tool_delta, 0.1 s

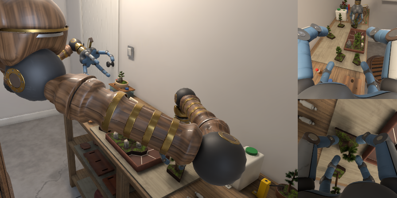R 157 602 807, 0 100 0, -28 0 96, 68, tips 0 -44 179, 43 0 179, 0 44 179, -43 0 179. L -248 353 1289, 71 34 -61, -28 -67 -69, 131, tips 0 76 179, 76 0 179, 0 -75 179, -76 0 179. Base. Camera 690, 2 38 93, 100 -6 0

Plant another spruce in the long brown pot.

R501500523500500500490t500505500i494500499m500494499r505500500 L500500500500500500501t500500500i499500501m500500500r499500500 B500500500
